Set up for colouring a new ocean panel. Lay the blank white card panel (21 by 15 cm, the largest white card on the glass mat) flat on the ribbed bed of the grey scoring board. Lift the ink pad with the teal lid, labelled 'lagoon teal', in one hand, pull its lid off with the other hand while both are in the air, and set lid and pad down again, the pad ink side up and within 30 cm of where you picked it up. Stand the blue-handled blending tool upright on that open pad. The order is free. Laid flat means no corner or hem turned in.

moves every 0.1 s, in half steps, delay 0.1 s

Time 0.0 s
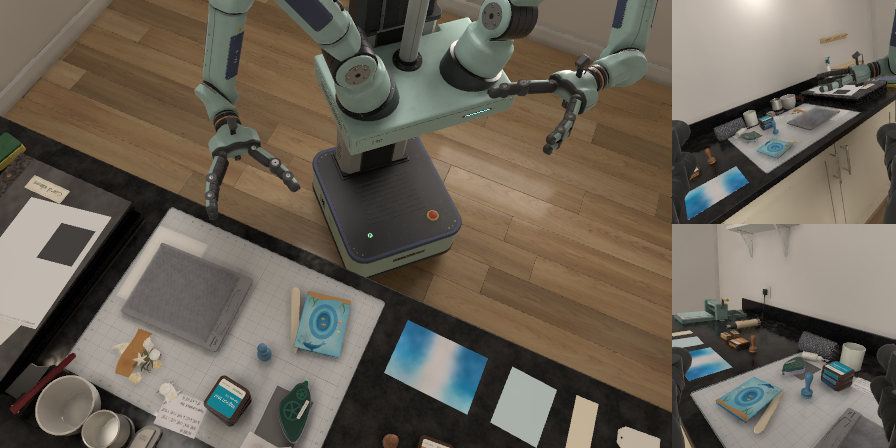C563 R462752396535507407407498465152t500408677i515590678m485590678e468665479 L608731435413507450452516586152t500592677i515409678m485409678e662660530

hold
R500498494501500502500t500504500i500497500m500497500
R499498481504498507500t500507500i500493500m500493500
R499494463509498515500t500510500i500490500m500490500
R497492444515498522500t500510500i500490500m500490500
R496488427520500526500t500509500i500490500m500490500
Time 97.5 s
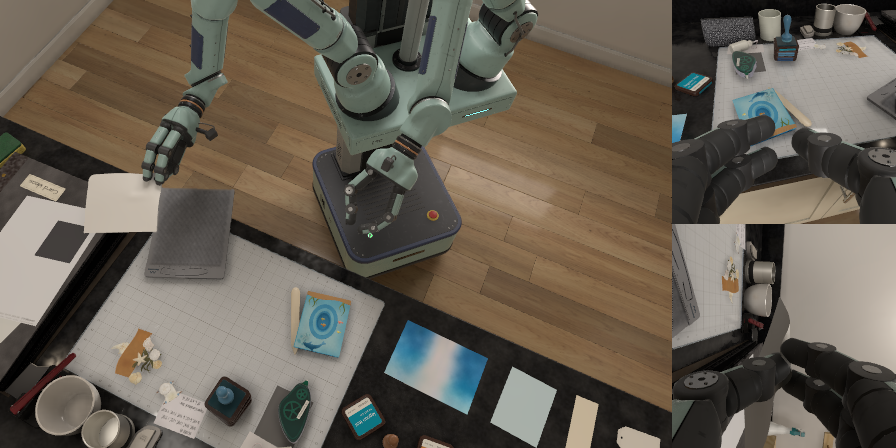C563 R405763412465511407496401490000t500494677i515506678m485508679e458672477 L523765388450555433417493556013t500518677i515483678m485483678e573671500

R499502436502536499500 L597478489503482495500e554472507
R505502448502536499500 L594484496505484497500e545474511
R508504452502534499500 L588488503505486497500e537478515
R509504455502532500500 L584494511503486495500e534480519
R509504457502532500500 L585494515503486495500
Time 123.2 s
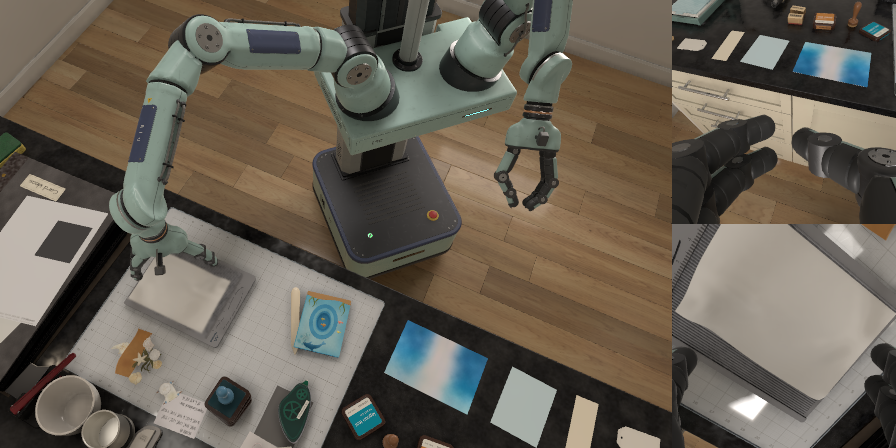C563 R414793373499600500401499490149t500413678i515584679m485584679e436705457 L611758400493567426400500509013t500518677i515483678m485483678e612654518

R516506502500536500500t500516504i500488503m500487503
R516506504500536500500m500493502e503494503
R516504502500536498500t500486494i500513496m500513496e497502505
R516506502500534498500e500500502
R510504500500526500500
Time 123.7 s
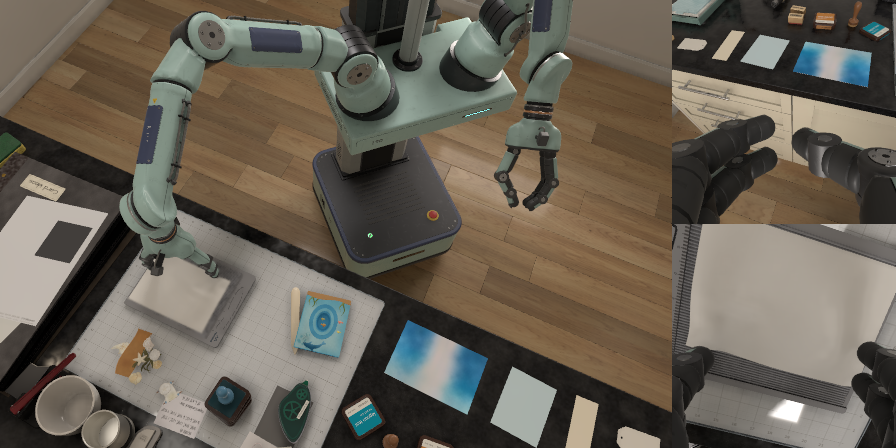C563 R418795373500600500403500524135t500421680i515578681m485578681e437703457 L611758400493567426400500509013t500518677i515483678m485483678e612654518

R508502502500516500500t500494498
hold
R500500500500502500500i500501500m500501500
R500500500t500501500
Rt500501500
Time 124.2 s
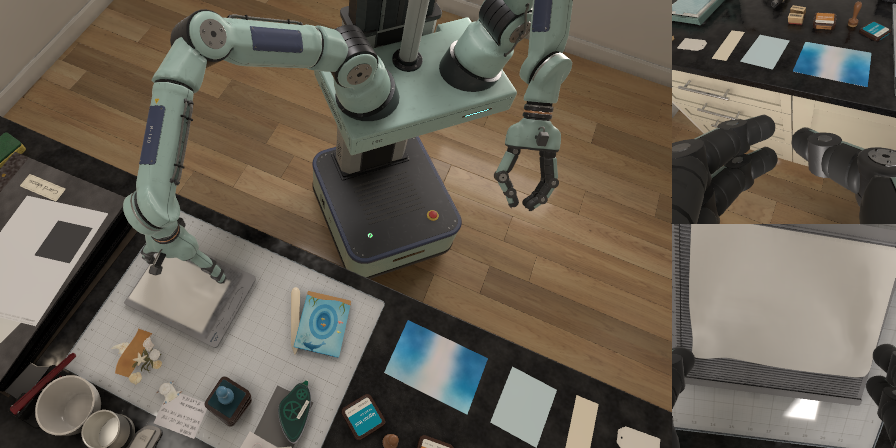C563 R419795373500600500406500534152t500411677i515587678m485586678e438702457 L611758400493567426400500509013t500518677i515483678m485483678e612654518

R500502500
R500510500
R500520500
R500528500
R500532500
R500530500
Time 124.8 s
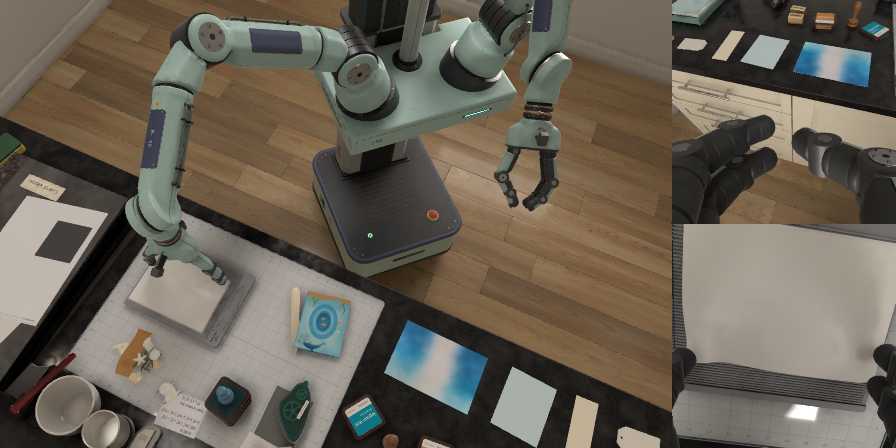C563 R419799373500600500406500534152t500412677i515587678m485587678e437704456 L611758400493567426400500509013t500518677i515483678m485483678e612654518

R500522500498500500500
R500516502
R500512502
R501508502
R503506503
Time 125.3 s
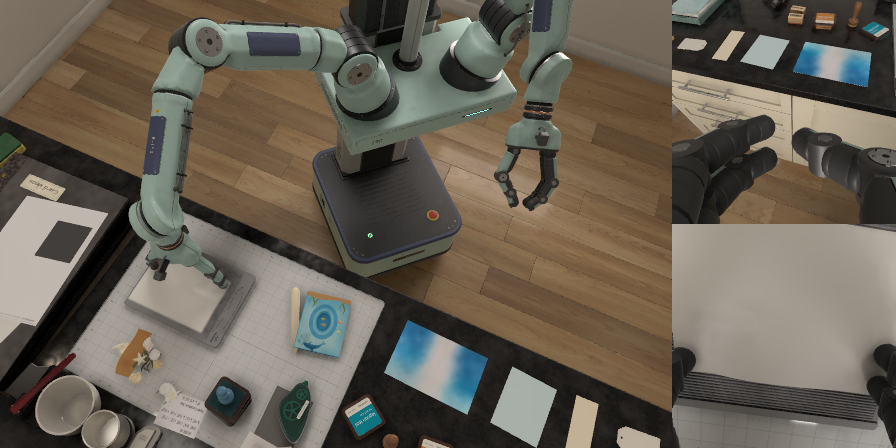C563 R419804373500600499406500534152t500412676i515587678m485587678e436706456 L611758400493567426400500509013t500518677i515483678m485483678e612654518

R507506506
R510504509
R512504509
R510504509
hold
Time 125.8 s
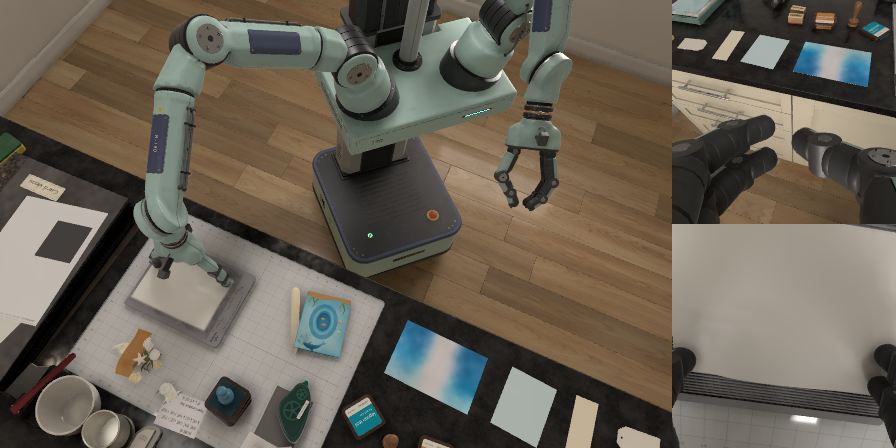C563 R421805375500600499406500534152t500412677i515587678m485587678e436704457 L611758400493567426400500509013t500518677i515483678m485483678e612654518

R503504505
hold
Rt500499500
Ri500499501m500499501
hold
Rm500498501
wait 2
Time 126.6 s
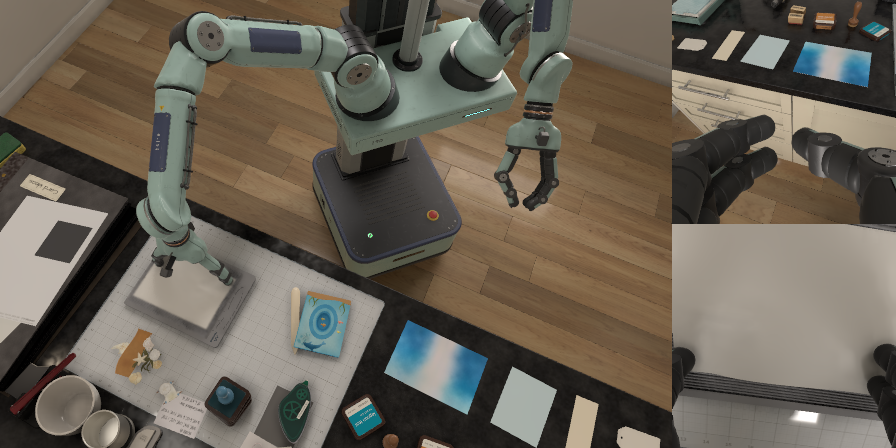C563 R422805375500600499406500534152t500411677i515587678m485587678e437704458 L611758400493567426400500509013t500518677i515483678m485483678e612654518

R500498500i500499500
R500490500t500501500
R500480500m500499500
R500466500
R500448500i500501499m500501499
R500438500
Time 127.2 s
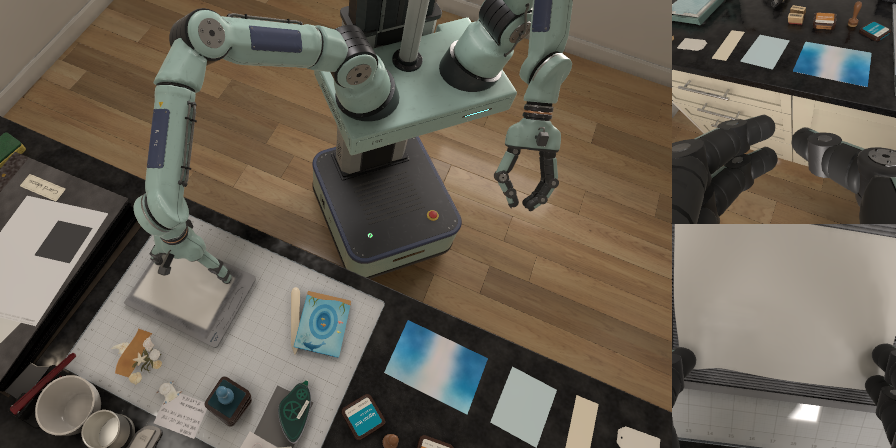C563 R422801376500600499406500534151t500412677i515586679m485585679e438702458 L611758400493567426400500509013t500518677i515483678m485483678e613654518

R502442500
R500454500e502492507
R500474500e495502505
hold
hold
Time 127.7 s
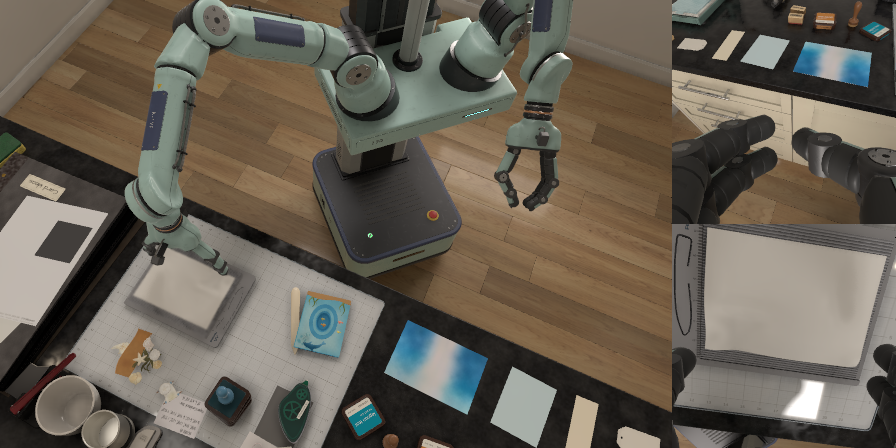C563 R422788376500600499406500534152t500412677i515587678m485587678e440697460 L611758400493567426400500509013t500518677i515483678m485483678e612653518

hold
R505490503t500499500i500501500m500501500
R510478511498500501500t500495500i500504500m500505500
R520460519495500505500t500492498i500508498m500508498
R529446526492500506500t500490496i500510496m500509496e525444547
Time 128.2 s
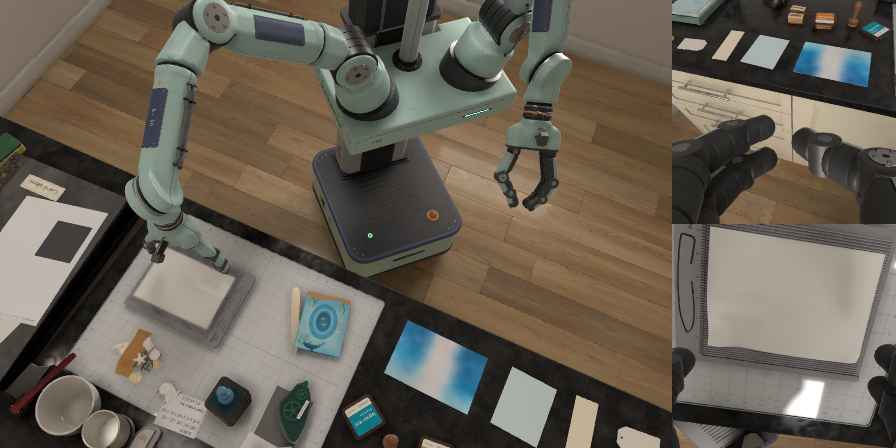C563 R423786376500600499406500534152t500410677i515589678m485589678e441695462 L611758399493567426400500509013t500518677i515483678m485483678e612653518

R535440531488500507500t500490494i500510494m500510494e531440559
R538444536488500507500t500489493i500511493m500511493e544432562
R535458533490500506500t500488492i500511492m500512492
R527474523493500504500t500488491i500512491m500512491
R520484517495500503500t500489490i500513491m500512491
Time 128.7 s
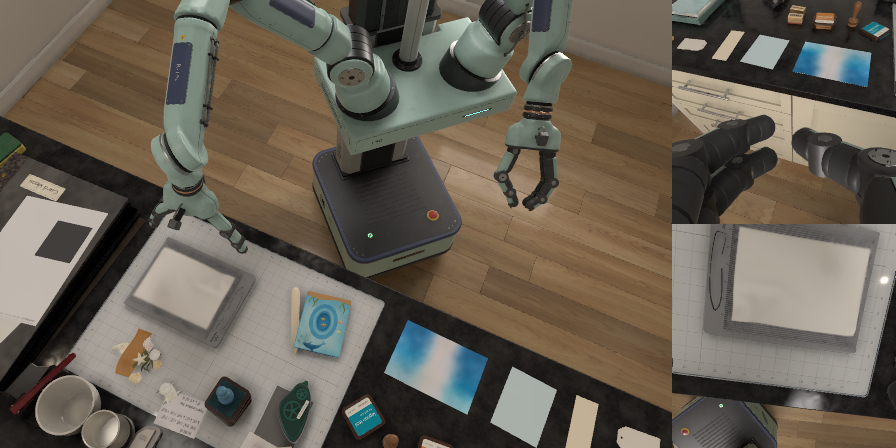C563 R432772384493599489406497534152t500394668i515604670m485604670e451678476 L611758400493567426400500509013t500518677i515483678m485483678e612654518

R517484516495500503500t500491491i500512493m500511493
R518482519495500503500
R520484517495500503500i500503498
R523496516e501494523
R521502514500498500500e438534540
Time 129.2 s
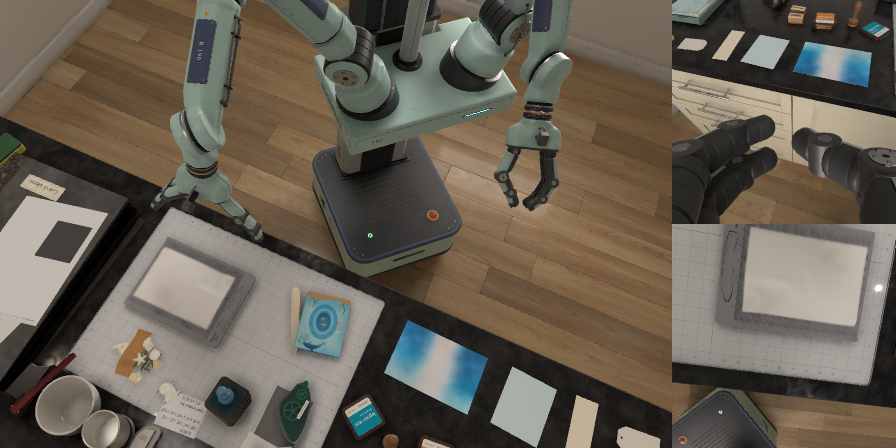C563 R437767389489598484406495534152t500382657i515619660m485619660e463668481 L611758400493567426400500509013t500518677i515483678m485483678e612654518

R508492510498500501500e407560551
R500484506495502503500e419562544
R504486507495500503500e440550533
R508490508498500501500e453544523
R508492508498500501500e465536518
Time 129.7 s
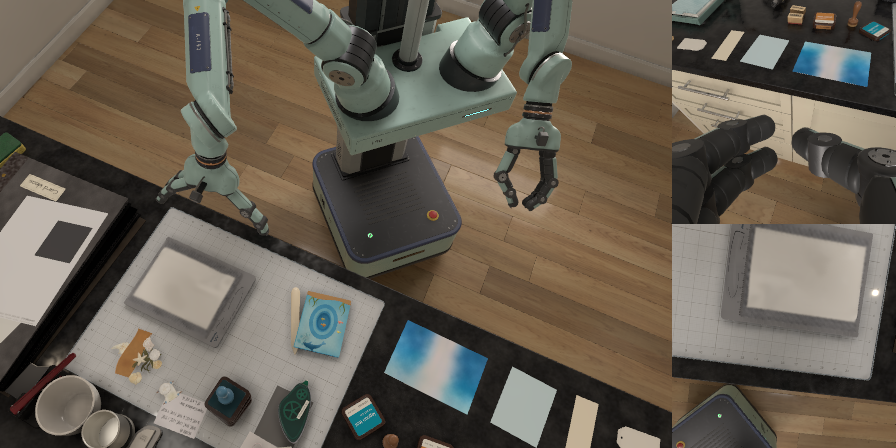C563 R440765391487597481406494535152t500381657i515618660m485619660e446680492 L611758400493567426400500509013t500518677i515483678m485483678e612654518

R508494508498500501500e476526515
R510492509498500501500e482518514
R510492509498500501500e483518512
R510494509498500501500e483520512
R510494509498500501500e483520510
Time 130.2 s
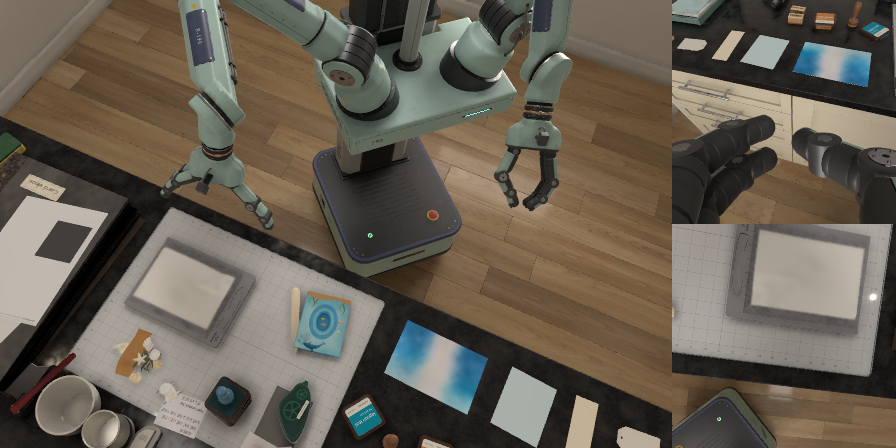C563 R442763394486597478406494535152t500381657i515618660m485619660e439687496 L611758400493567426400500509013t500518677i515483678m485483678e612654518

R519486515495500503500e475532518
R536472530490500508500e462554530
R540466539487500509500e461558532
R532472531490500508500e474540522
R518484517e487520509
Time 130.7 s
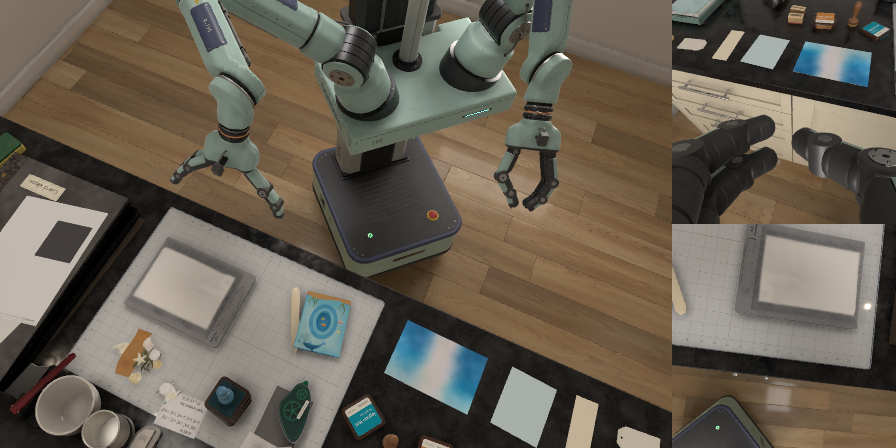C563 R448758400481594471407492535152t500381657i515618660m485619660e431697503 L611758400493567426400500509013t500518677i515483678m485483678e612654518

R509494506500500502500
hold
hold
Lt500503500i500497500m500497500
Lt500506500i500494500m500494500
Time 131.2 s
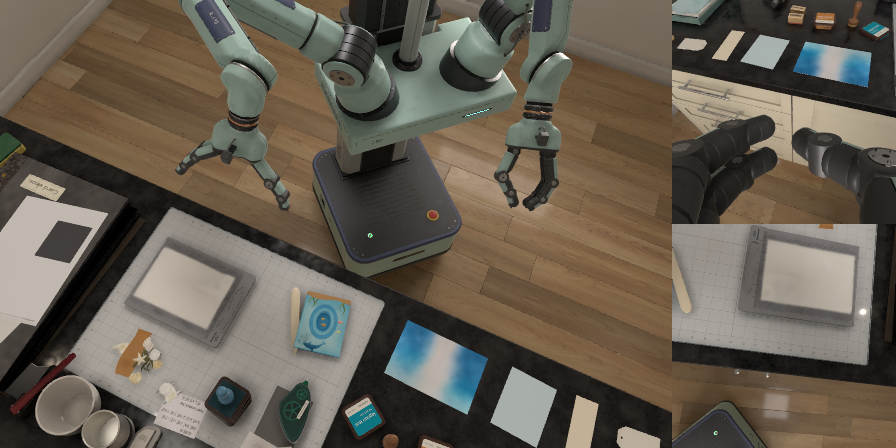C563 R451755402479593469407490536152t500381657i515618660m485619660e430700504 L611758400493567426400500509013t500518677i515483678m485483678e612654518

Lt500509500i500491500m500491500
Lt500511500i500489500m500489500
Lt500511500i500488500m500488500
Lt500511499i500488500m500488500
Lt500511500i500488500m500489500
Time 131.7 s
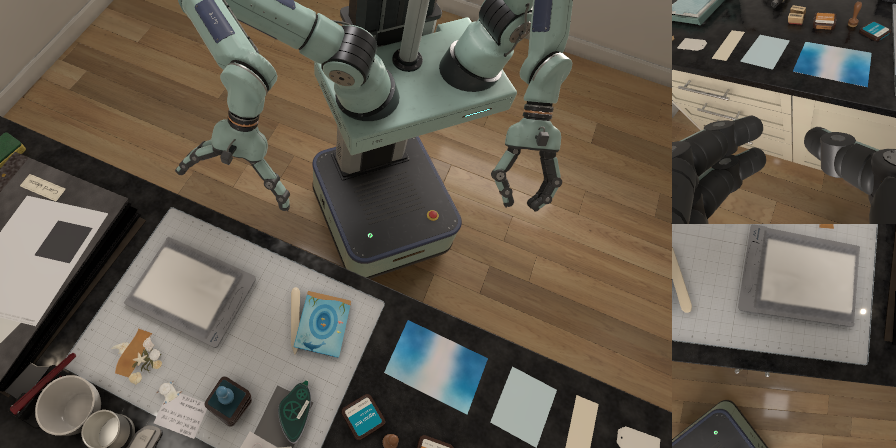C563 R451755402479593469407491536152t500381657i515618660m485619660e430700504 L611758400493567426400500509037t500531677i515471678m485471678e612654518

Lt500508500i500492500m500492500
hold
hold
hold
hold
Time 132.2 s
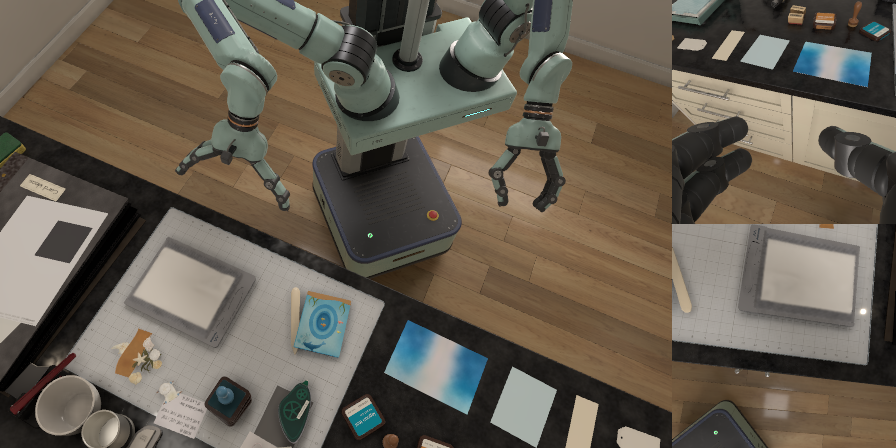C563 R451755402479593469407491536152t500381657i515618660m485619660e430700504 L611758400493567426400500509059t500542677i515460678m485460678e612654518

hold
hold
hold
hold
hold
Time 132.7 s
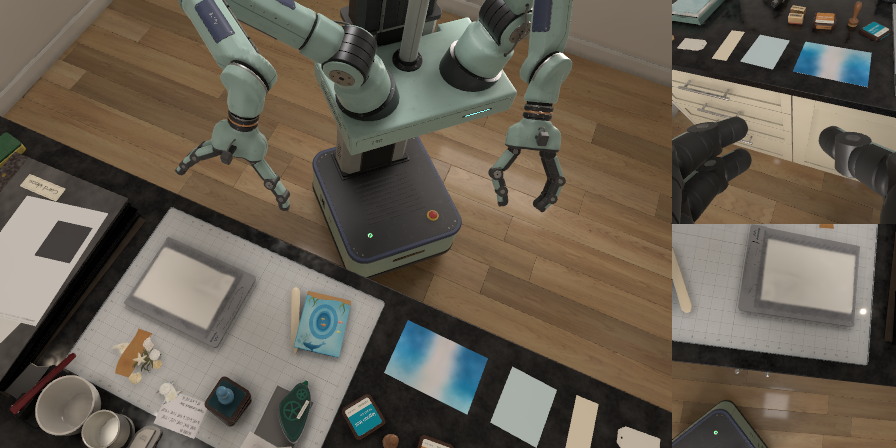C563 R451755402479593469407491536152t500381657i515618660m485619660e430700504 L611758400493567426400500509060t500542677i515460678m485460678e612654518

done
